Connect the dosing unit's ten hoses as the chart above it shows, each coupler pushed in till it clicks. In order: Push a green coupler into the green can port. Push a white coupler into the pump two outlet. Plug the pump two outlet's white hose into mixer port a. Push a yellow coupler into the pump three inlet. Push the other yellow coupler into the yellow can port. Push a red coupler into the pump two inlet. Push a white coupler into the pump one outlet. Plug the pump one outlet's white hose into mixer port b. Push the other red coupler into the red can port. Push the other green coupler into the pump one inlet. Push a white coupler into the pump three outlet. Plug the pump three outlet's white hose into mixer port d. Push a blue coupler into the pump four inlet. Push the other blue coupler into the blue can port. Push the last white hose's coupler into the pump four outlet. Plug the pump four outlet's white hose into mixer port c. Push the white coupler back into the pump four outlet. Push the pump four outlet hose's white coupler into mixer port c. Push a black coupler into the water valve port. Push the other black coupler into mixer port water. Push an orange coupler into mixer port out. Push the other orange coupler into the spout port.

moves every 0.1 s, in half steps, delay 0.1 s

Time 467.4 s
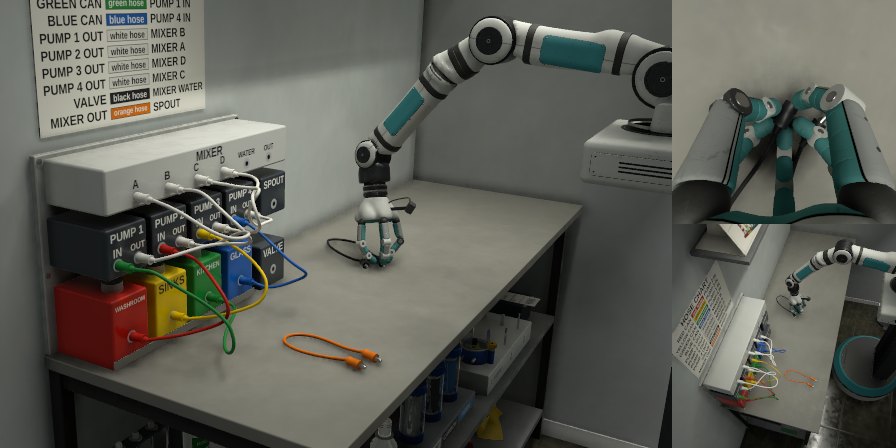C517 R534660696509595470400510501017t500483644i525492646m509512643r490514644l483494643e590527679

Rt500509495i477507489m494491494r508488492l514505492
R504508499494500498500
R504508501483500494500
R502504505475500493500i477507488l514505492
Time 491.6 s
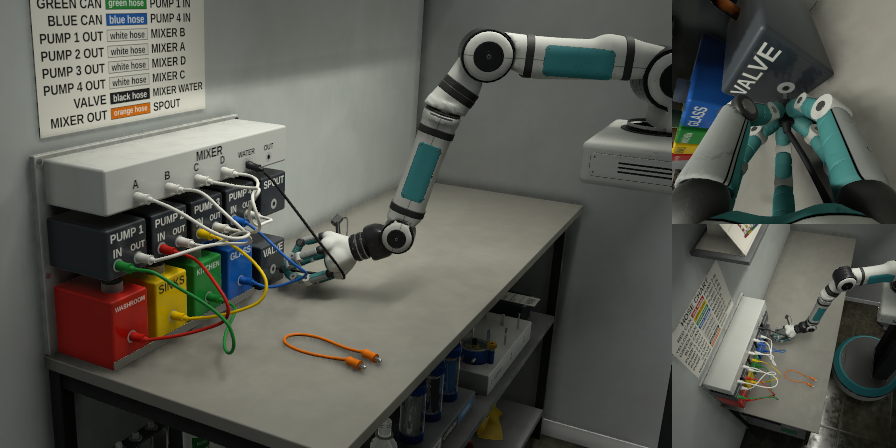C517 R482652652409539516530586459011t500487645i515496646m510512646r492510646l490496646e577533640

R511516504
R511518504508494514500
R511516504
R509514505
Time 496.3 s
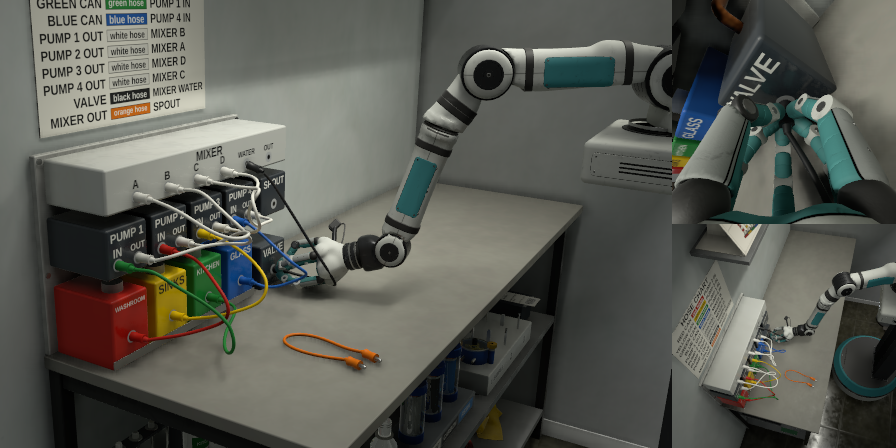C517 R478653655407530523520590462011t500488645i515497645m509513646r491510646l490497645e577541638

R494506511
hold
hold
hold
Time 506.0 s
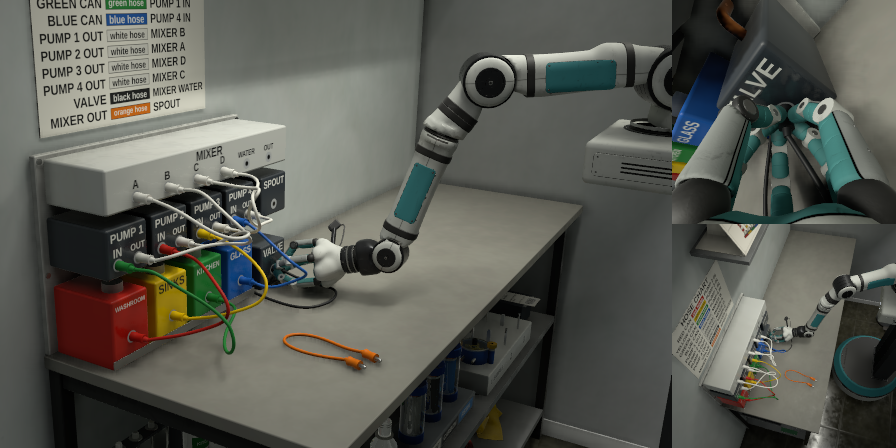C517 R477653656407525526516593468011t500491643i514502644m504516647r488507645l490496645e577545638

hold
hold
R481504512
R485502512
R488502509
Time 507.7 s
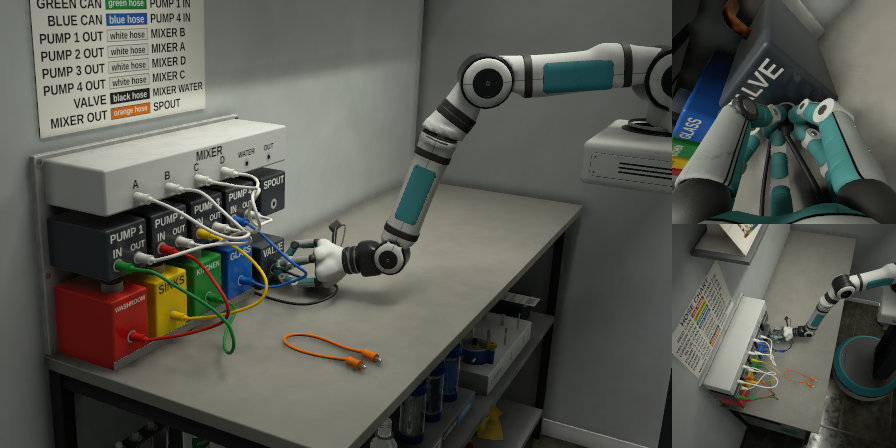C517 R477653656406523525515594470012t500490643i514503644m503516646r487506645l489495645e577545638

R518504496499500504500t500483504i515491504m513510500r494516502l482497502
R518508498t500491502i509492502m513509499r497513502l489497502
R521508501t500498501i503496501m512507499r500506501
R523506502i500498500m512507499r502501500
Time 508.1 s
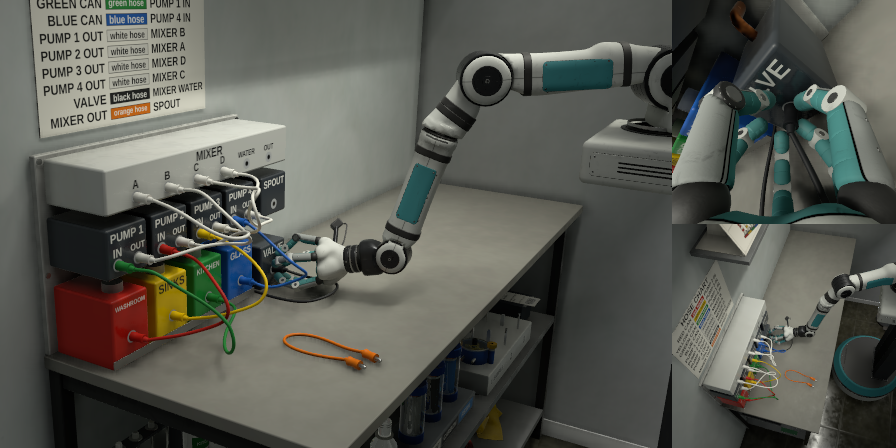C517 R478651655406522525514594470037t500472647i527493647m511520646r482522646l474492646e577543638

R523502502i499500500m510509500r501499500
R523496502
R526488503m506510502
R529480502m504507502
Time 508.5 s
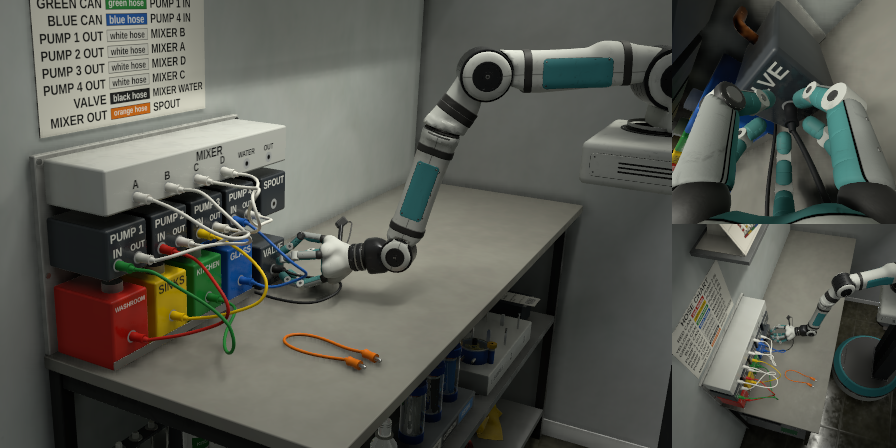C517 R480650655406522525514594470042t500472647i527491647m520522645r484523647l473491646e577541638

R532474501m498501502
R529468502m494496501
R524468504m493495500
R519474505
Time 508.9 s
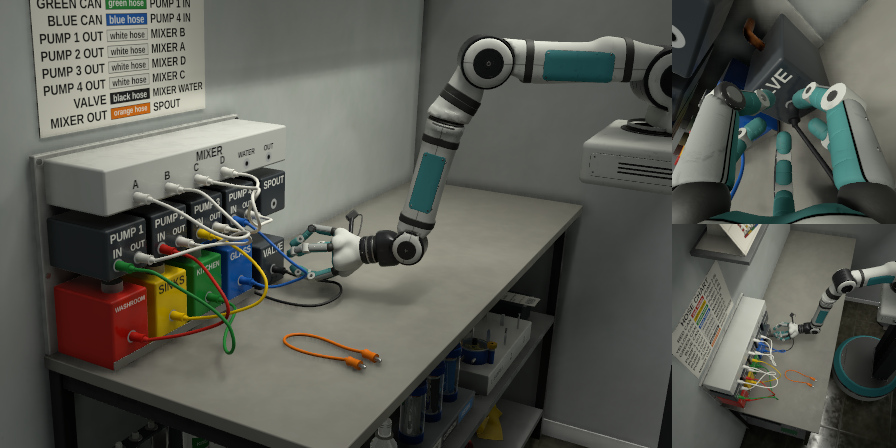C517 R486645656406521525513594469044t500472647i527491647m521527647r484523647l473491646e577534638

R514484503
Rm499499500
hold
hold
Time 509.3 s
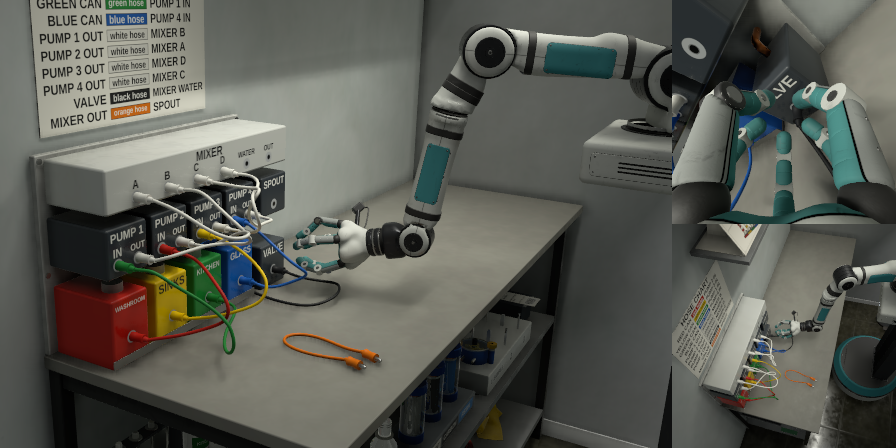C517 R489642656406521525513594469041t500472647i527491647m517523647r484523647l473491646e577530639

hold
R501484498489502494500t500503499i498500500m499498500r501499500l501500500
R501470496475506487500t500502499i499500500m499499500
R501454492463510480500t500507497i491503496m495492496r505493496l508503496
R500448487453514477500t500501500i499501500m499499500r501499500l501500500
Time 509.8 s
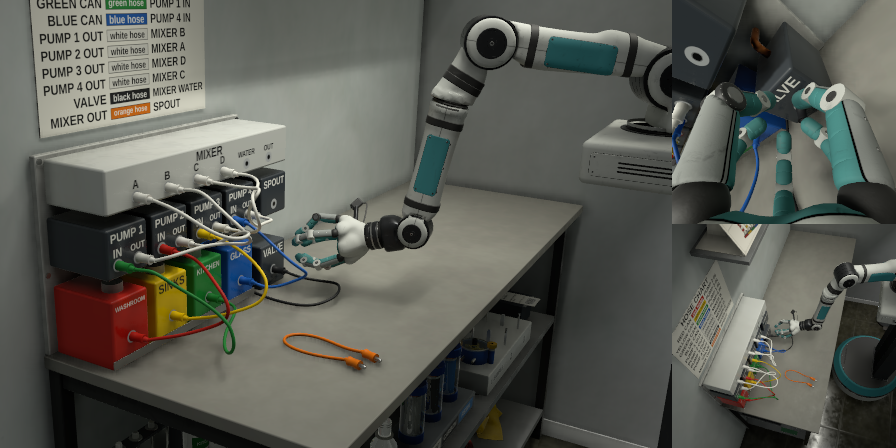C517 R489639656407528525517590461038t500474646i526491647m516522647r484522647l474491646e578524639

R499454480446518472500i499500500m500499500r500499500l500500501
R498470471443520471500t500506497i491503496m494492496r505492496l509503496
R496490464442524472500t500500501i501500501m500500501r499501501l499500501
R495506460443528475500t500500501i500500501m499500500r500500501l501500500
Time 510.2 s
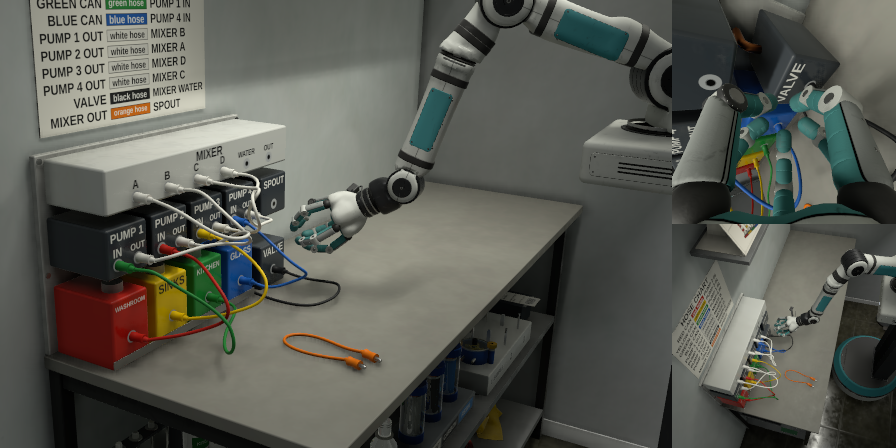C517 R488631651418554519524563427029t500477645i521493645m513518645r487518645l478493645e584505637

R495520462446530472500t500504498i494502497m496495497r504495497l506502497
R495532466450530469500t500498500i503499501m502503501r499502501l498500501
R495550473457520461500t500497501
R495562479464512453500i506498503m504505503
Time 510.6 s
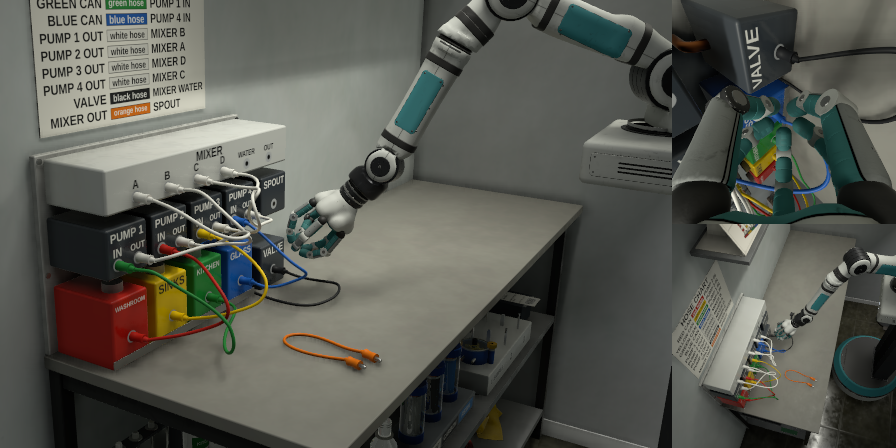C517 R487636642435575509513523404022t500480644i517494644m510515643r489515644l482494643e584504635

R500554489468520460500
R501538492470530472500
R502524494475528480500
R503516499483520488500
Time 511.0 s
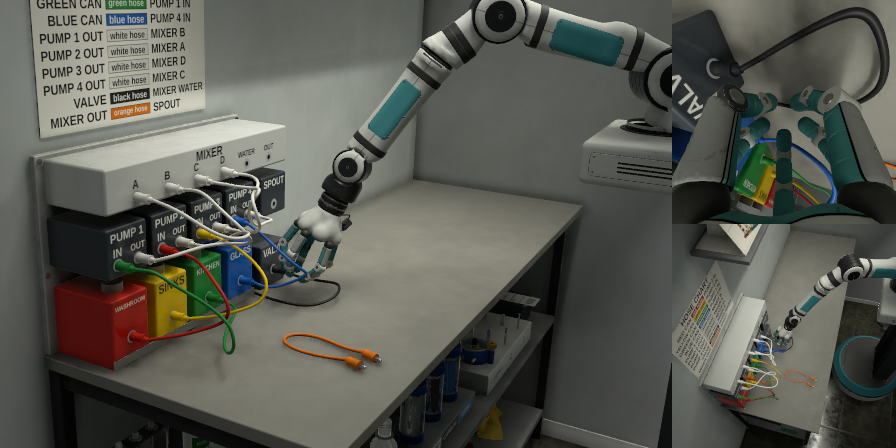C517 R486649638459591496499495400032t500476646i523493646m514520646r486519646l477493646e580515638

R502508501492510493500
hold
hold
hold
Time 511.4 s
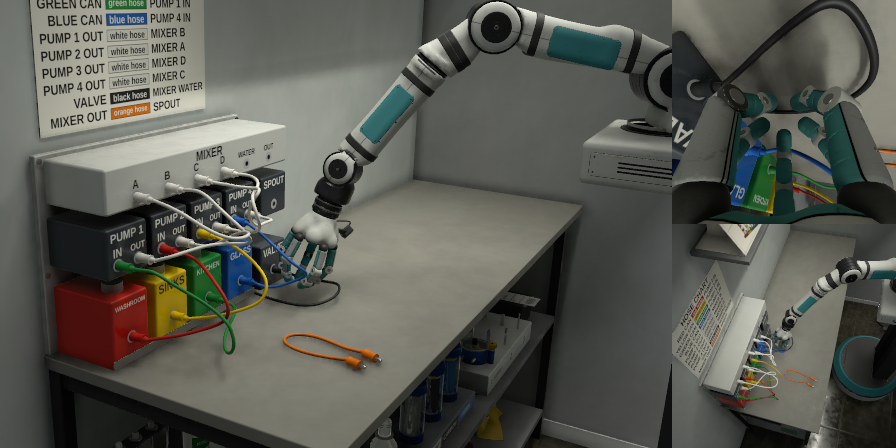C517 R486651638465593492489488401032t500476646i523493647m514520646r486519646l477493646e579519639

R498508493
R494518483
R491518478499498502500
R492512476
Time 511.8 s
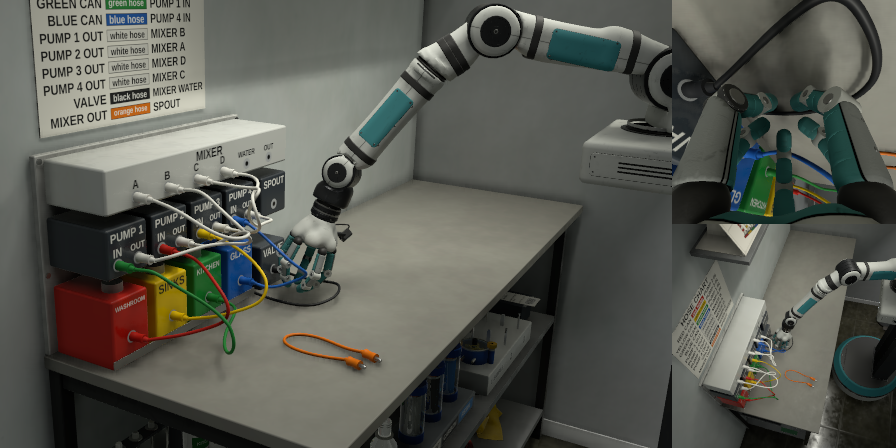C517 R485653636465593492490488401032t500476646i523493647m514520646r486519646l477493646e579521638

R490506475
R491504478
R493506485
R496512488
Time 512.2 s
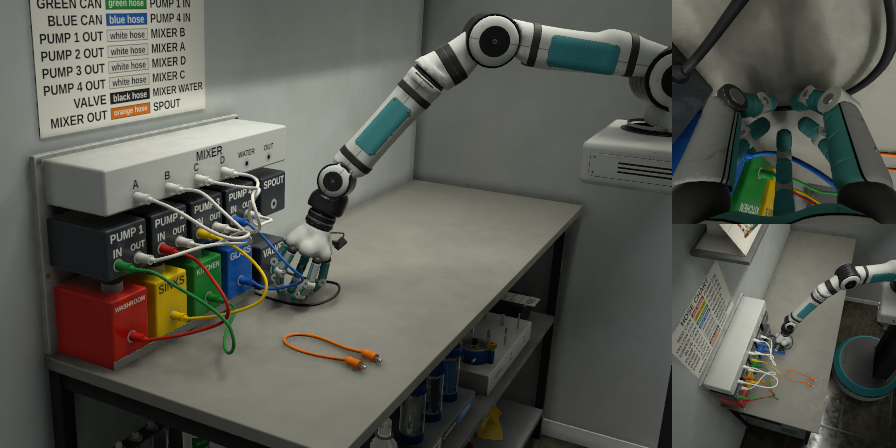C517 R483656631464593492491488401032t500476646i523493647m514520646r486519646l477493646e578525635

R500516494r499501501
R503516499
R502510501
hold
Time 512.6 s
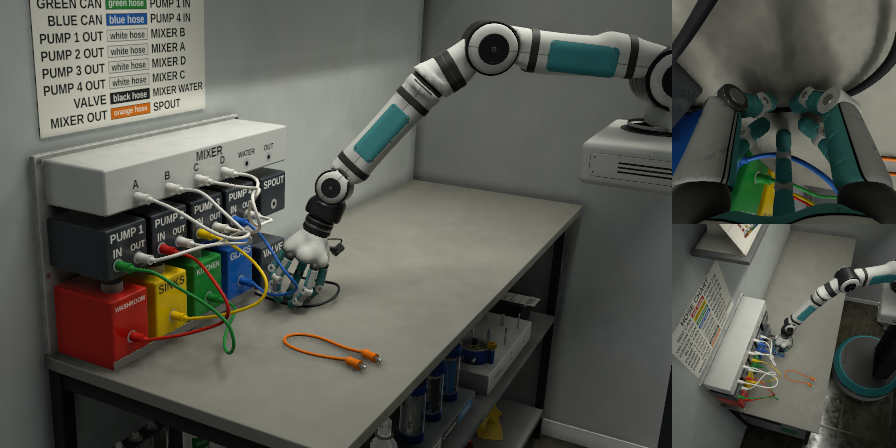C517 R482659629464593492490487401033t500475646i521493645m514520646r485519647l477493646e577529634

Rt500503500i501500502m498497500r503497500l502500501
R504506499t500505500i499500502m497496500r504496500l504501501
Rr504496500
Rm499499500r501499499
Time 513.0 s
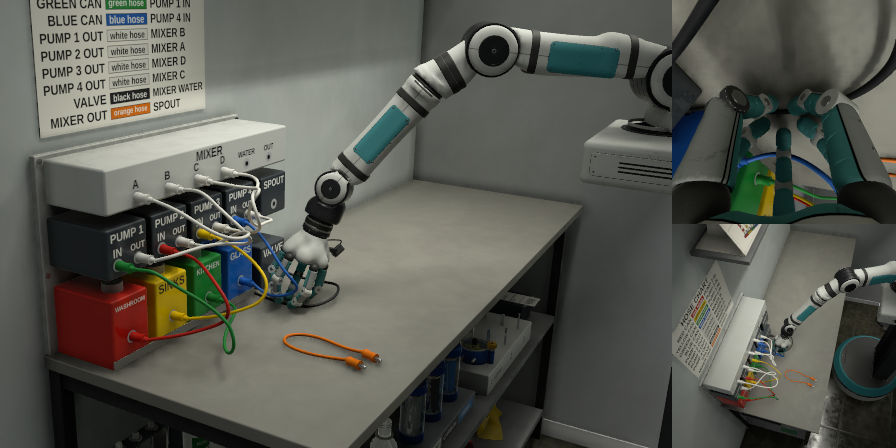C517 R482659629464593492490487401028t500478646i518494645m513518647r487517647l478493647e577529634

Rt500503499i498500500m497496498r504495497l506502497
Rt500506497i494502497m494492495r506492495l510503495
Rt500508496i492503496m493490494r508490494l512504494
hold
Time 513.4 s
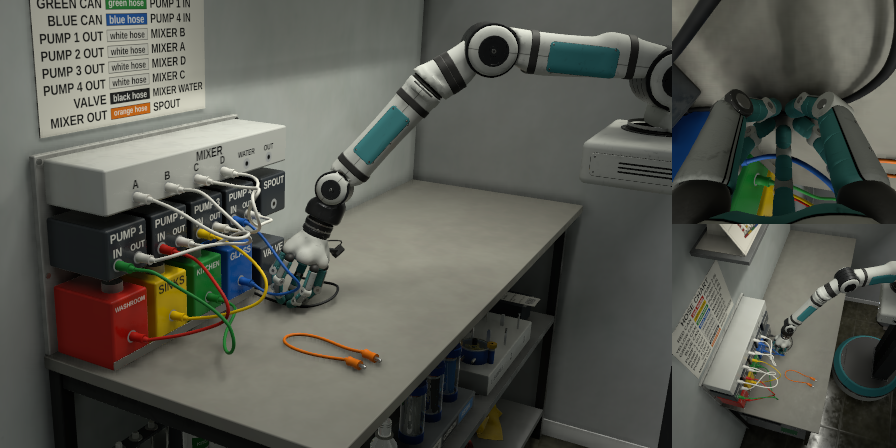C517 R482660629464593492490487401016t500483645i514495644m509513645r491512644l485495645e577529634

Rt500503499
Rt500501500i498502499m498496498r502498499l502501499
Rt500495504i506499504m504504504r495507505l493498504
Rt500496502i504500502m502502502r498503502l497500502
Rt500501500i498502499m499497499r502498499l503502499
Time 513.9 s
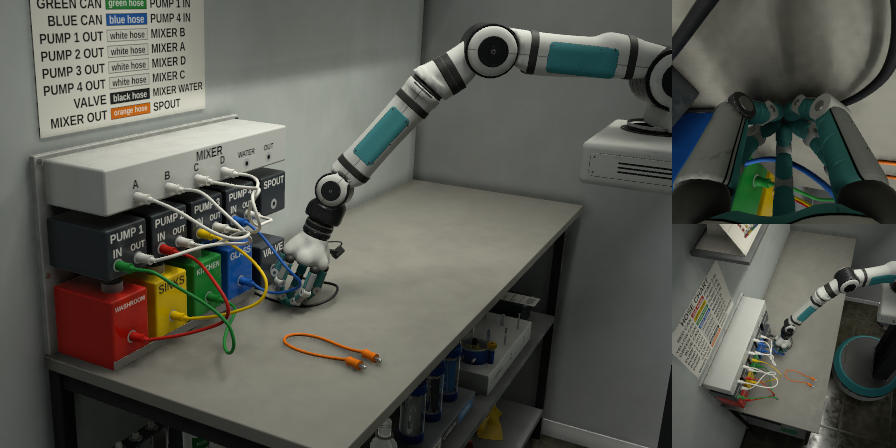C517 R482660629464593492491487401010t500486644i512495644m507511644r493509644l488496644e577529634

Rt500506497i492503496m494492495r506492495l510504495
hold
hold
R502498501m496493496r504495497
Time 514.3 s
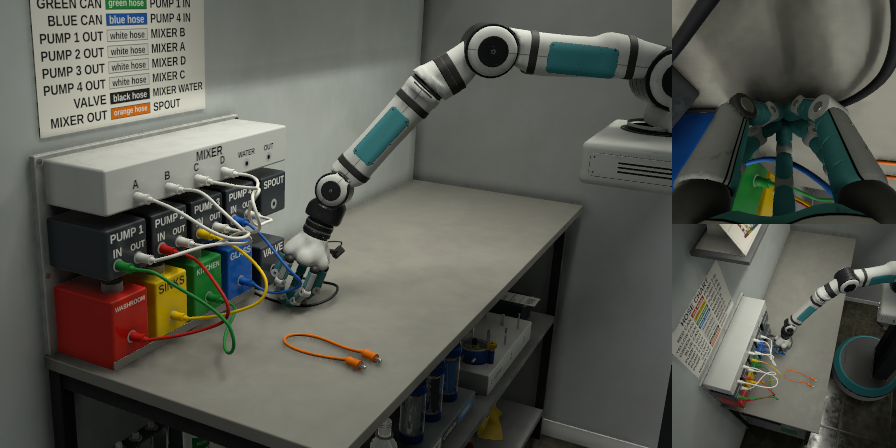C517 R482660629464593492491487401007t500488644i510495643m506510644r494508643l491497643e577529634

Rt500497502i504500503m502502502r497503503l496499503
Rt500500503i501501503m501499502r499501503l499500503
Rm500498502
Rt500503501i499502502m499497501r502498501l503501501
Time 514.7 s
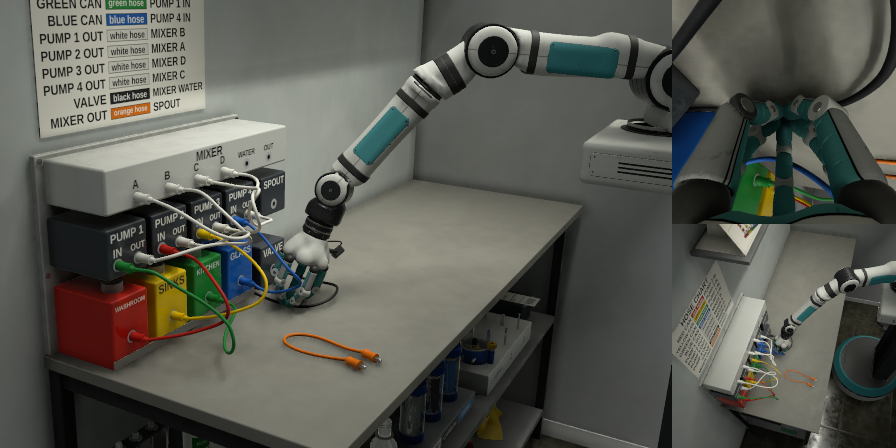C517 R482660629464593492491487401010t500487645i511495645m507512646r493510646l488496646e577529634

Rt500504500i497502501m498495500r503496500l505501500
R502498501t500505500i496502501m497494500l505502500
Rt500506499i495502500m496493500r504494501l508502501
Rt500507499i492503501m495491500r505493501l509503500
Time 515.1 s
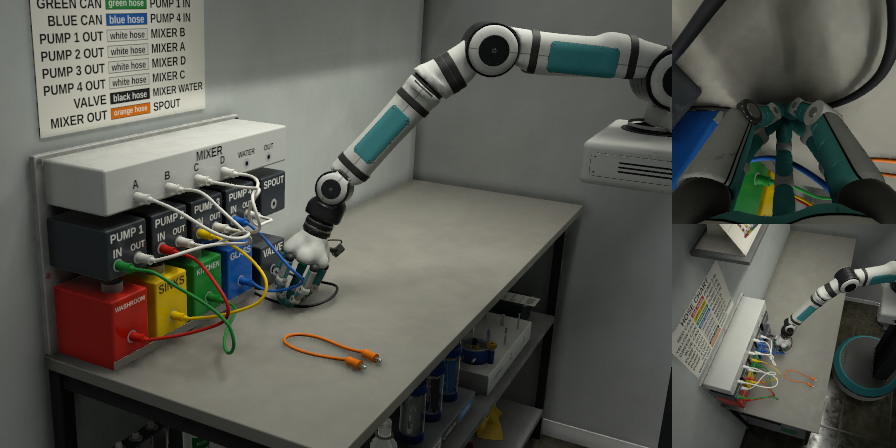C517 R482659629464593492490487401008t500488648i510496648m507511649r493509648l489497648e577529634

Rt500509498i491504500m496494499r506492499l510503498
Rt500510498i491504498m498496496r506491496
Rt500507499i495502497m497495495r506492496
R503512499t500508498i498500498m499497496r504495497l506502497
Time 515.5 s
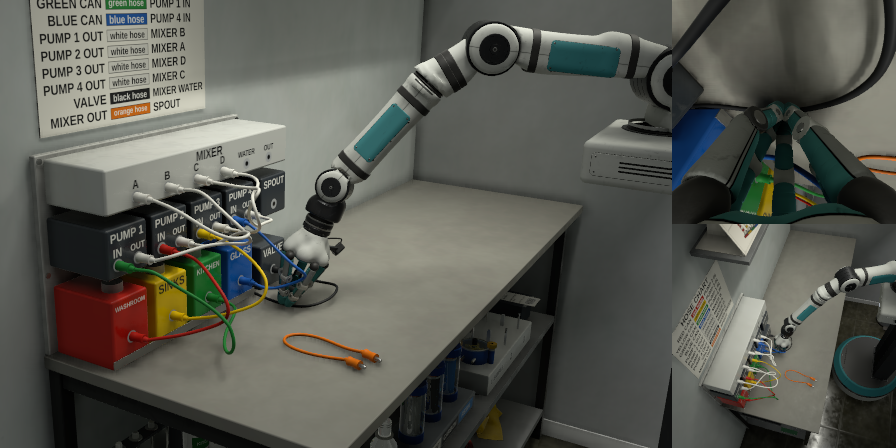C517 R482658629464593492491487401006t500489650i508498651m506510651r494508652l491497652e577529634

R503518497t500504498i503498500m500499498r501498498l502501498
R503520497t500504496i500499497m497495497r501498497l503501496
Rt500497497i504497497m499498497r496504498l499499496
Rt500494498i510495495m501500496r495506498l497499496
